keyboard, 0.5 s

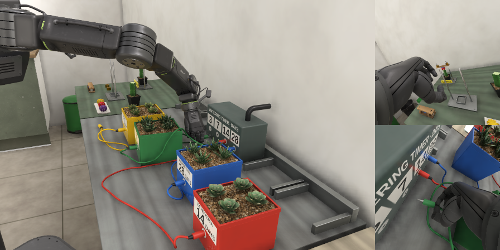R 47 449 942, 9 94 32, 22 30 -93, 0, tips 13 31 90, 16 44 91, 6 38 53, -8 35 47, -18 35 43. L -535 229 1447, 58 78 24, -40 53 -75, 14, tips 14 -20 91, 14 -58 91, 5 -37 63, -8 -34 56, -18 -32 50. Base. Camera 1300, 0 38 92, 100 -1 0

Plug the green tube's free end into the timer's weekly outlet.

R> d13 w6 e3 l2
